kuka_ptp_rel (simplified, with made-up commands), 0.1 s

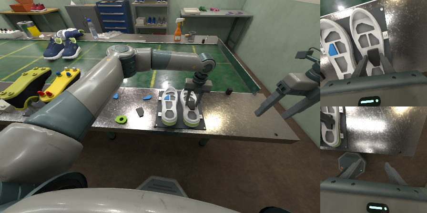R joints -44 110 58 126 -72 91 -129, 441 -393 206, 0 0 -100, 0 -100 0, 88. L joints 92 0 -96 80 -87 84 -102, 592 -121 58, 0 0 -100, -3 -100 0, 48. Torso joints 712. Base. Head 8 49. Camera 133 8 547, 64 9 -76, 14 -99 0

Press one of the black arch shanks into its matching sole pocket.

L: PTP_REL {A1 0.44, A2 0.04, A3 0.30, A4 0.07, A5 0.38, A6 0.37, A7 0.01}
